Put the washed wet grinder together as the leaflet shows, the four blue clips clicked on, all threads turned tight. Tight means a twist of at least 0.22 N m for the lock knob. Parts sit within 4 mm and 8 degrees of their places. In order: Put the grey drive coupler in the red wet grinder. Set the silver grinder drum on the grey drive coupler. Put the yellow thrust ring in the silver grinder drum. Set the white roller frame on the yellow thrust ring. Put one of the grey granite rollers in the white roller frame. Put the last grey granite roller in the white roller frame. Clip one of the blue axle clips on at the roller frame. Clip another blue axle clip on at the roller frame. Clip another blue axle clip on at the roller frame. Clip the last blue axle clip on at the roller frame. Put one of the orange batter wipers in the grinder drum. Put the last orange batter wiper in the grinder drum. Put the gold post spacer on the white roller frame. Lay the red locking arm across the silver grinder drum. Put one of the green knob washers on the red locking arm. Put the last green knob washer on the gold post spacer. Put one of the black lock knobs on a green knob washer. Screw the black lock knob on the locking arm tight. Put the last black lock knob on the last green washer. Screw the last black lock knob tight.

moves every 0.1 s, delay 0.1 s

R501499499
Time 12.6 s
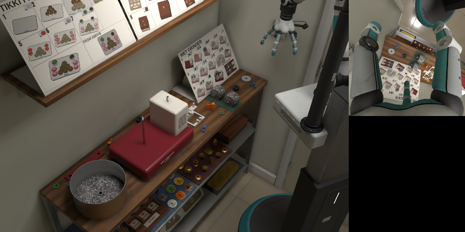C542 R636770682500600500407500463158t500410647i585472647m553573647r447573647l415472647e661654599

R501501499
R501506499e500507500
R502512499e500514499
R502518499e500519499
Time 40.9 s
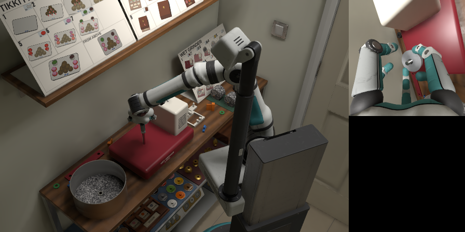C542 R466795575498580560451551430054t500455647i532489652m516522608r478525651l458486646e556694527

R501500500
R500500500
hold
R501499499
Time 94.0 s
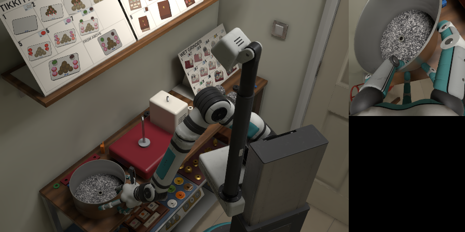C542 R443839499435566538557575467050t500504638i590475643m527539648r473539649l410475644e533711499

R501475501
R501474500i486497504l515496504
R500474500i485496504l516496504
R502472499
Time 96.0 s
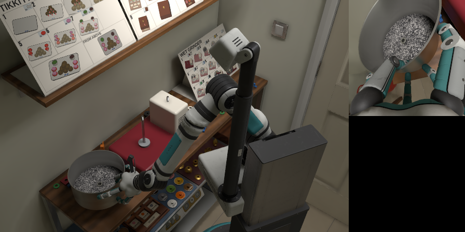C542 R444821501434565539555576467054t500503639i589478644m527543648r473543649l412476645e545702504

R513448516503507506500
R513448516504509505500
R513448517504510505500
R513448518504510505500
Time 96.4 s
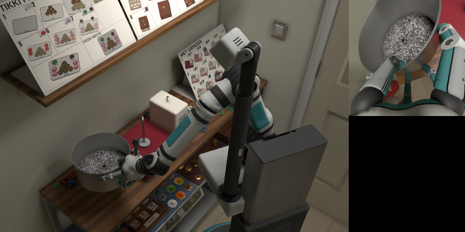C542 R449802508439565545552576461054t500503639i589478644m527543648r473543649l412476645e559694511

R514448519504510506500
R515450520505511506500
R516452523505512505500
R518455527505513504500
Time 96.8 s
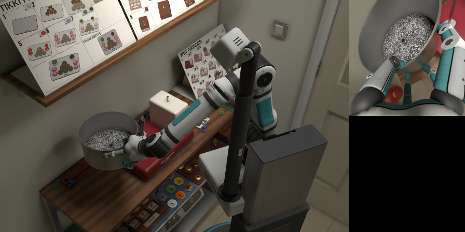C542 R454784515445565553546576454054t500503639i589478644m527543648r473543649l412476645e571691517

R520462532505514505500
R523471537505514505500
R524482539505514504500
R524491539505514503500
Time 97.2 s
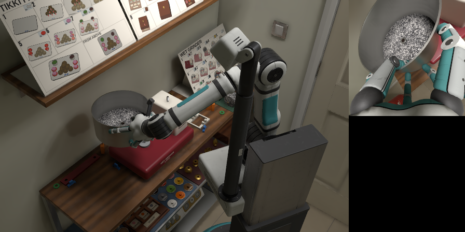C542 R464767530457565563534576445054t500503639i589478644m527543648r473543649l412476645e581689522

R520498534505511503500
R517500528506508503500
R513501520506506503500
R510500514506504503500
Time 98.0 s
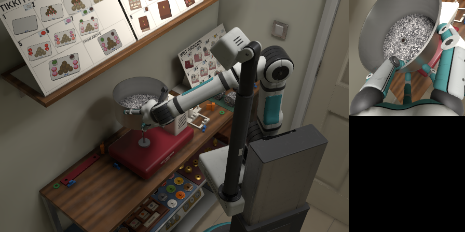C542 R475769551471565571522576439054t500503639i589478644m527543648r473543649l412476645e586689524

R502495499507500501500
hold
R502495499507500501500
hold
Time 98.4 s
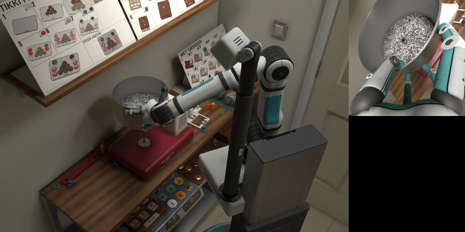C542 R475769551472565571523576440054t500503639i589478644m527543648r473543649l412476645e586689524

R503495499507500502500
hold
hold
hold
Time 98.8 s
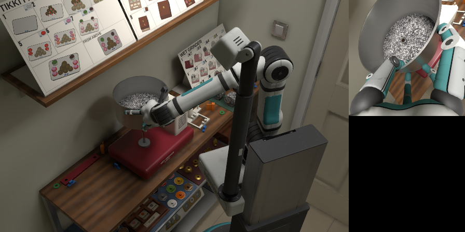C542 R475769551472564572523577440054t500503639i589478644m527543648r473543649l412476645e586689524

hold
R502495498507501501500
R503494498
R503494498506500502500
hold
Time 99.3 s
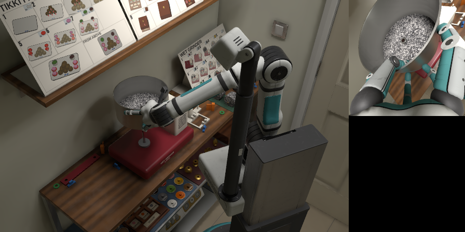C542 R476769551473564572524577441054t500503639i589478644m527543648r473543649l412476645e585689524

hold
hold
hold
R502496499508500503500
R501497499509500504500
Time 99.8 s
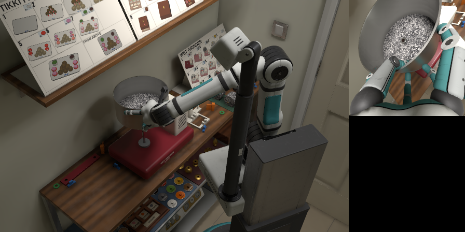C542 R476769551473564572524577441054t500503639i589478644m527543648r473543649l412476645e585689524

R501498499509500504500
R502500499
R503501499
R503500499
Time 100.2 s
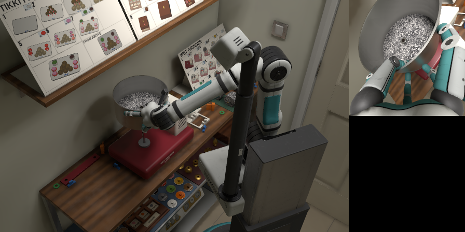C542 R475771551472561574522580444054t500503639i589478644m527543648r473543649l412476645e584689523

R502500499
R502500499
R503500499
R503500499
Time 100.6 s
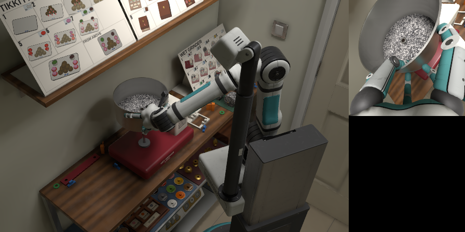C542 R475773551472561574522579443054t500503639i589478644m527543648r473543649l412476645e583689523

R503500499
R502499499
R502498499
hold
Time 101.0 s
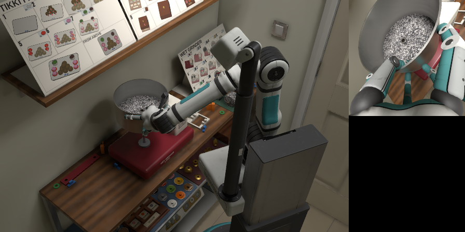C542 R475775551472561574522579443054t500503639i589478644m527543648r473543649l412476645e582689523

R503497499
R502497499
R502499499
R502500499
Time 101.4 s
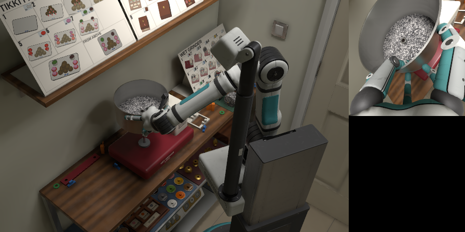C542 R475776551472561574522579443054t500503639i589478644m527543648r473543649l412476645e582689523

R503501499
R503500499
R502500499
R502500499
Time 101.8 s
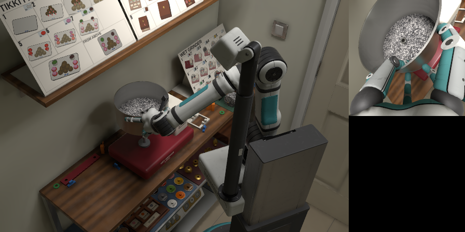C542 R475778551472561574522579443054t500503639i589478644m527543648r473543649l412476645e581689523

R502499499
R503497499
R503497498
R503497498
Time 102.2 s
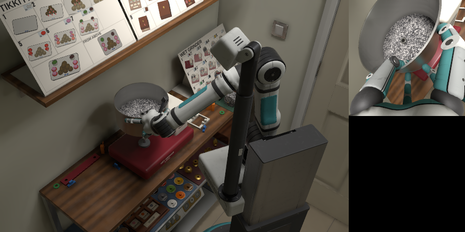C542 R475780551472561574522579443054t500503639i589478644m527543648r473543649l412476645e579689522

R502498499
R502498499
R502500499
R502500499
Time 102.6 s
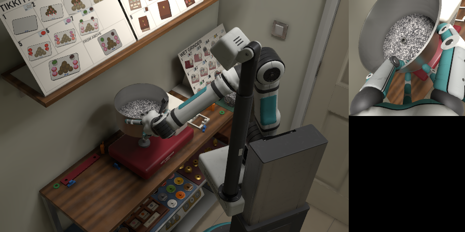C542 R475781551472561574522579443054t500503639i589478644m527543648r473543649l412476645e579689522

R503501499
R503500499
R502500499
R502499499
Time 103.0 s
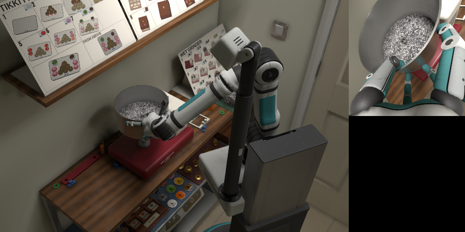C542 R475784551472561574522579443054t500503639i589478644m527543648r473543649l412476645e577690522

R502498499
hold
hold
hold
R503503498
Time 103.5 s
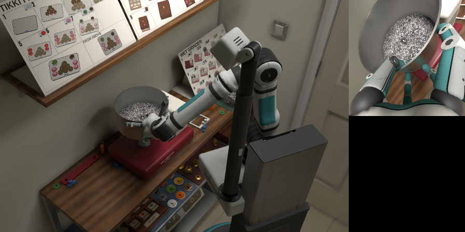C542 R475785551472561574522579443054t500503639i589478644m527543648r473543649l412476645e576690522

R503511498
R502516499
R502515499
R503515499
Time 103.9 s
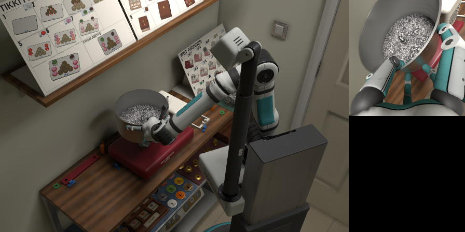C542 R475791551472561574522580444054t500503639i589478644m527543648r473543649l412476645e573690521

R503515499
R502515499
R502514499
R503514499
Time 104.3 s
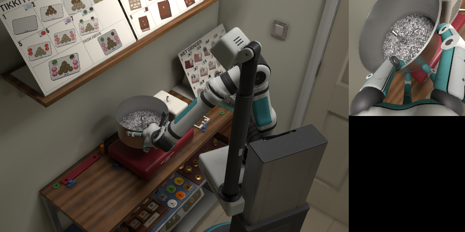C542 R475799551471561574522580444054t500503639i589478644m527543648r473543649l412476645e566692520

R503515498
R503515498
R502514499
R502511499
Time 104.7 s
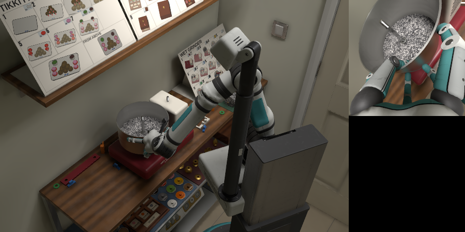C542 R475808551472561574522580444054t500503639i589478644m527543648r473543649l412476645e559694518

R503508499
R503502499
hold
hold
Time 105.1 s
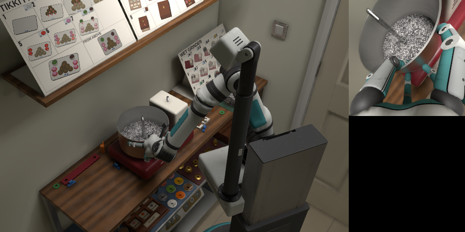C542 R475814551472561574522579444054t500503639i589478644m527543648r473543649l412476645e555695517

hold
R502496498
R502497498
R502498499
R502499499
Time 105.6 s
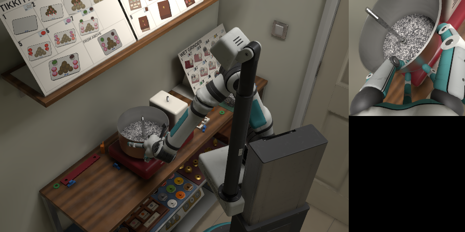C542 R475815551472561574522579443054t500503639i589478644m527543648r473543649l412476645e554695517

R502500499
R502501499
R502500499
R502500499
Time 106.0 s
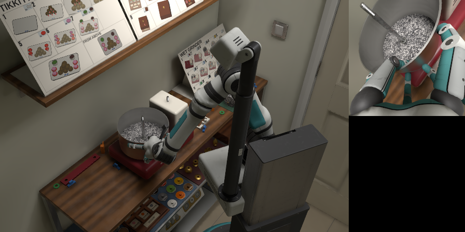C542 R475817551472561574522579444054t500503639i589478644m527543648r473543649l412476645e552696517

R502502499505500502500
R502503499
R502495499506500502500
R501494500504500502500
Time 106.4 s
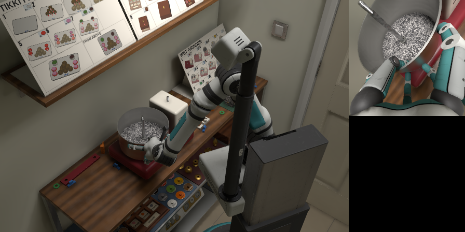C542 R475818551471559575522581445053t500503639i590477644m527542648r473542649l412476644e551697516

R501495501
hold
hold
hold
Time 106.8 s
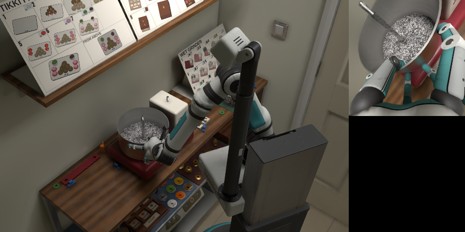C542 R475817551471560575521580444053t500503639i589477644m527542648r473543649l412476644e552697516

R502496500t500493505i507497496m507510500r493510500l493498496
Rt500491500i512495493m509513500r490513500l487496493
R502497499504500501500t500491500i514495492m510513500r490513500l486495492
R502504500496500498500t500490500i514495492m510513499r490513498l486495491
Rt500490499i508497495m505506499r496505500l491496493
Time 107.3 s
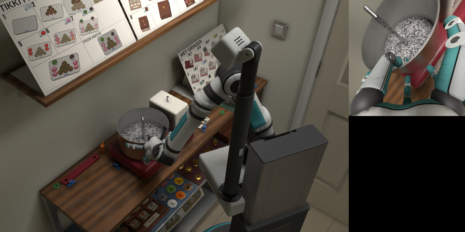C542 R475817551471559576521581445076t500494640i601473637m536555648r464555649l400472638e552697516

Rt500487502i506496496m502501499r499501499l493496495
R502500500501500500500t500484504i504495496r500497499l495495496
Rt500480506i504495497m501498500r499497499
Rt500482504i503496497m501499500r498499499l497497498
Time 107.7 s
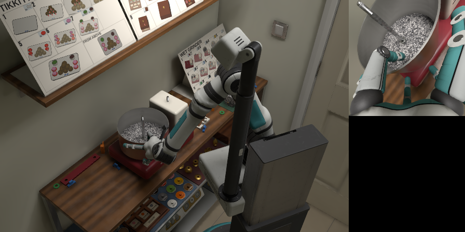C542 R476818551472561574522579443092t500477643i609467632m540558647r461557648l391467631e552696517

R501499500
hold
Rl500499500
Ri501499499
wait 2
R500500501
hold
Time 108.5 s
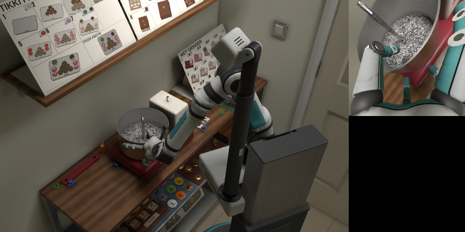C542 R476817551472561574522579443102t500462646i611464629m541557647r459556647l388464630e552696517

hold
hold
R502487499
R502475498
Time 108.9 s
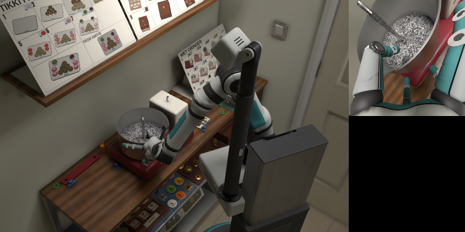C542 R475817551472561574522579443102t500462646i611464629m541557647r459556647l388464630e552697517

R503466497
R502461496
R502460496
R502463497
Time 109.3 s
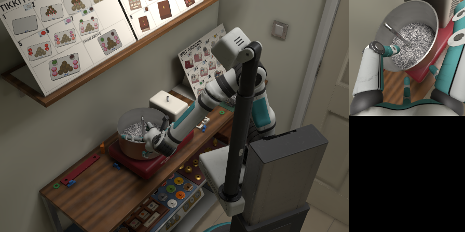C542 R476804550472561574522579443102t500462646i611464629m541557647r459556647l388464630e563692519

R502469498
R502476498
R501487499
R501496500
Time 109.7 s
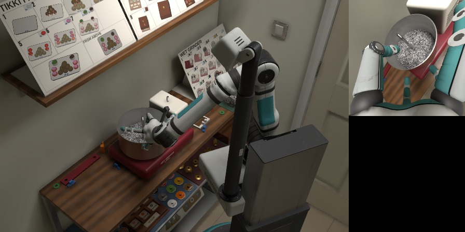C542 R476790548472561574522579443102t500462646i611464629m541557647r459556647l388464630e573690521

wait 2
Rt500497502m501500500r499501500
Rt500485504m504504500r496505500l499500500
Rt500470505i501500500m508510501r492511501
Rt500458500i499500501m509512500r491512500
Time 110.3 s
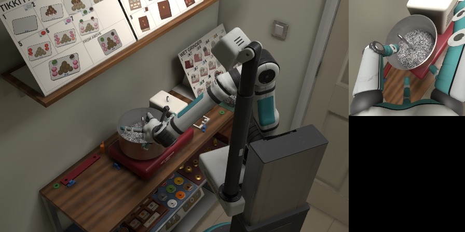C542 R476790548472561574522579443105t500459647i611464629m541557647r459557647l388464630e574690521

Rt500465496i499500501m508511499r492511499
Rt500479495i501500500
Rt500491497i501500500
Rt500497499i501500500
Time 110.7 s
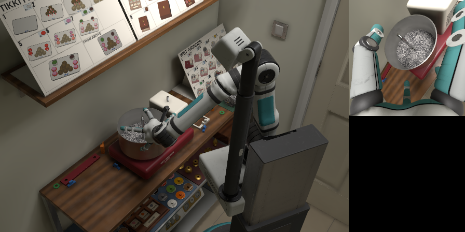C542 R476790548472561574522579443158t500415648i611464630m552571647r448571647l387464629e574690521

hold
R507500502499503500500t500509500m498497500r502497500
R518502504498509499500t500513500m496494500r504494500
R529505506496515499500t500512500m494492500r506492500
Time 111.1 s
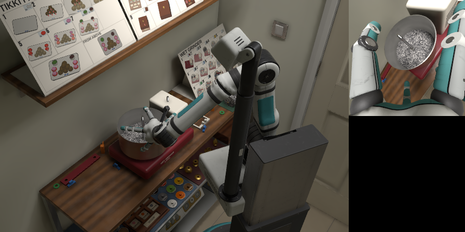C542 R477790549473562574521579442158t500412647i612464630m552572647r448572647l387464630e574690521

R537506507494521499500t500508500m494492500r506492500
R541507509493525499500t500506500m494492500r506492500
R541507510493526500500t500504500m494492500r506492500
R539507513493527500500t500504500m493491500r506491500
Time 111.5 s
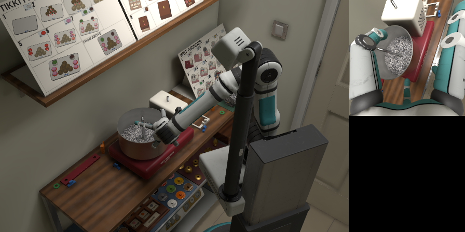C542 R491792551492567574507575434137t500425647i612464630m546562647r455563647l387464630e576690522

R538507515493528501500t500505500m493491500r506491500
R536507518493527501500t500506500m493491500r506491500
R534506521493527502500t500507500m493491500r507491500
R531505523493527503500t500508500m493491500r507491500
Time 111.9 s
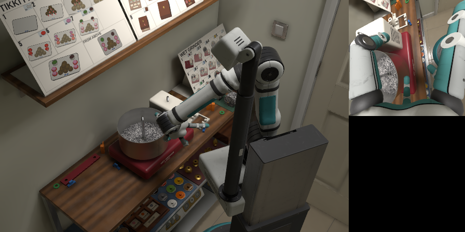C542 R510796558523575562474566429113t500432647i612464630m537551647r463551647l387464630e579689523

R530505525494527504500t500508500m493491500r507491500
R529504527495527504500t500508500m493490500r507491500
R528504529495526504500t500508500m493490496r507490497
R528504529495526505500t500509500m493490492r507490493
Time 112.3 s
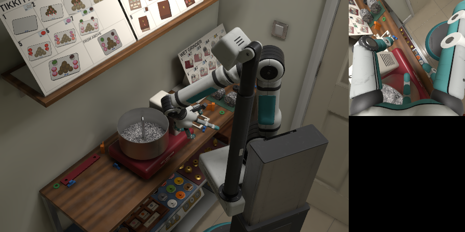C542 R524799568540582541443557441088t500442647i612464630m528540647r471540647l387464630e581689525

R528504529496527506500t500510499m494491488r507491489
R529504531498527506500t500510498m494492490r506491489
R529504532498526506500t500511493m498497494r502497494
R527504534498526507500t500511490m498497497r502497496
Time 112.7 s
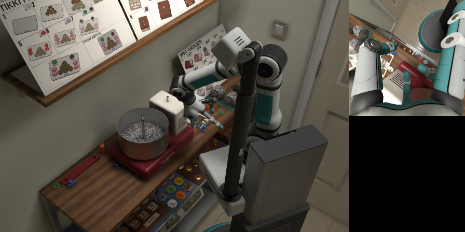C542 R534801579544587520421548462063t500453646i612464630m520528637r479529638l387464630e581689527

R524505537499526507500t500510489m498498499r502497499
R519506539501526507500t500505494
R514506541501526506500t500503496
R509506543502526506500t500502499m500499500
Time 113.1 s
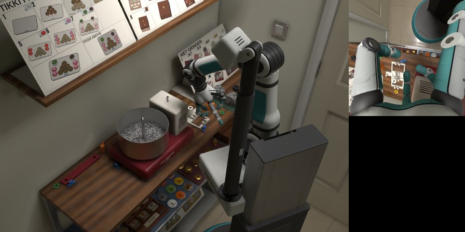C542 R546804596537593498407537502046t500467634i612464630m517524633r483524633l387464630e579690533

R504506544503526507500t500503499
R500506543503526507500t500500501m499498499r501499499
R496507542503526506500t500502499i499500501m497496498r502497498l502500502
R492508541504526506500i501499499m500500501r500500499l500500499
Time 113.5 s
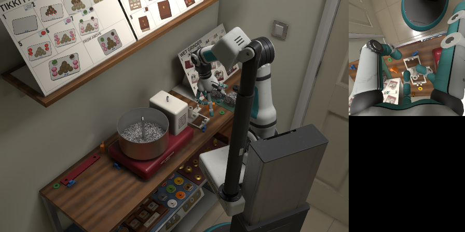C542 R547807613526596489411529535043t500469633i612464630m517524633r483523633l387464630e574693547

R488508540505526506500t500501499m500499500r501499500l500500499
R485508538506526505500t500501500m501502501r499502501
R482509537507526505500i501500499
R479510535507525505500l499500500
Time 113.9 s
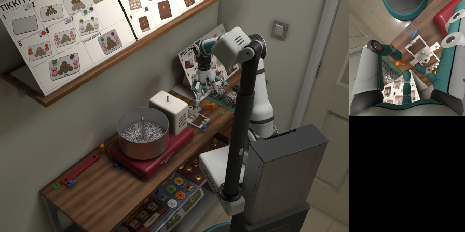C542 R541811633512598486434518573040t500471632i612463630m516522632r484522632l388464630e570699561

R476512533507525504500m501501500l500500501
R474515530507524503500l500500501
R471517527507522503500i502499498
R472519522506519502500
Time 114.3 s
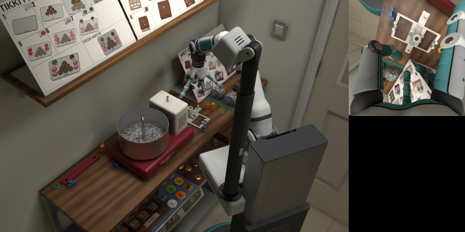C542 R532816647503600492462508592042t500471632i611464631m517523633r483523633l387463629e566706571

R474520516505515501500l499500499
R476519510503509501500
R479518507502504501500l498499498
R481518506
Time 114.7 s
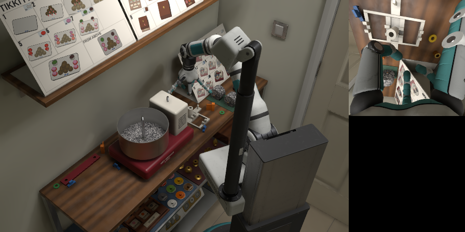C542 R518826657500600499489501599042t500471632i613463629m517524633r483523633l389464631e559713578

R481518506501501501500
R481518506
R482518505
R482518505
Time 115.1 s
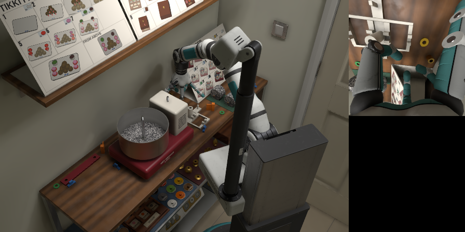C542 R510833659500600500491500600042t500471632i613463629m517524633r483523633l387463629e553720583

R482518506
R483517505
R484516505
R487513504
